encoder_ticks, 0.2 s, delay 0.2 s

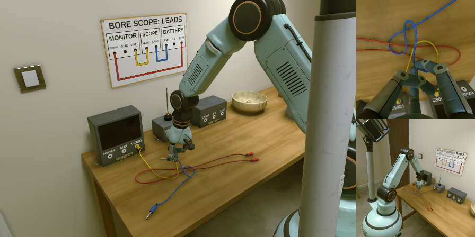R joints -12 28 110 5 26 -45, 469 121 66, 12 10 -99, 61 78 15, 13, tips 0 28 100, 10 1 144, -6 -1 142. Torso joints 271. Base. Camera -180 545 629, 74 -50 -45, -57 -82 -3
1912,2363,3300,2108,2347,1540,13,0,28,100,10,1,144,-6,-1,142,271,0,0,2048

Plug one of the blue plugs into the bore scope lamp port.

1966,2367,3281,2070,2350,1718,11,0,28,101,-2,0,139,9,-4,132,271,0,0,2048
